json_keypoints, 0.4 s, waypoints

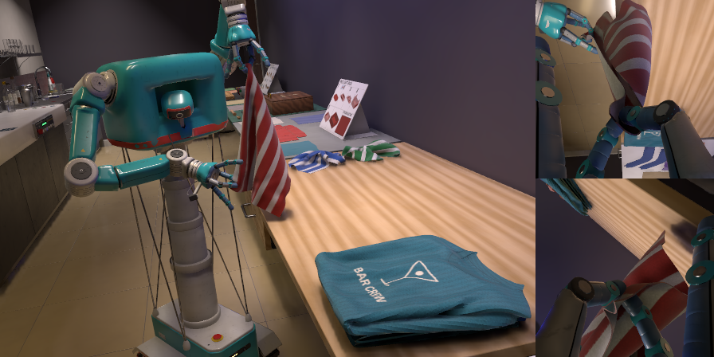R 455 -83 927, 88 36 -32, -38 93 0, 0, tips 0 -7 121, 82 0 120, 0 4 119, -76 0 122. L 475 0 1262, 19 -6 -98, -17 98 -9, 0, tips 0 3 118, 83 0 119, 0 -5 120, -75 0 122. Base. Camera 1559 -970 1357, -70 65 -29, 70 71 -11
{"right": {"points": [350.0, -125.9, 965.4, 459.1, -92.4, 926.9, 451.5, -73.9, 926.9], "thumb": [0.0, -7.4, 120.7], "index": [81.6, 0.0, 119.7], "middle": [0.0, 4.1, 119.2], "ring": [-75.5, 0.0, 121.9]}, "left": {"points": [452.4, 6.9, 1379.3, 473.7, 9.8, 1260.8, 477.1, -9.8, 1262.6], "thumb": [0.0, 3.1, 118.0], "index": [82.8, 0.0, 118.9], "middle": [0.0, -5.3, 120.3], "ring": [-74.7, 0.0, 121.7]}, "base": [0.0, 0.0, 0.000]}

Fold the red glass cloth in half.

{"right": {"points": [350.8, -126.5, 964.7, 459.8, -93.1, 926.0, 452.2, -74.6, 925.9], "thumb": [0.0, 15.9, 101.5], "index": [84.9, 0.0, 117.2], "middle": [0.0, -26.0, 90.2], "ring": [-75.5, 0.0, 121.7]}, "left": {"points": [453.9, 5.6, 1379.7, 474.9, 8.8, 1261.1, 478.2, -10.8, 1262.9], "thumb": [0.0, -14.9, 102.8], "index": [85.1, 0.0, 117.2], "middle": [0.0, 24.7, 91.0], "ring": [-75.4, 0.0, 121.6]}, "base": [68.2, -2.1, -0.023]}
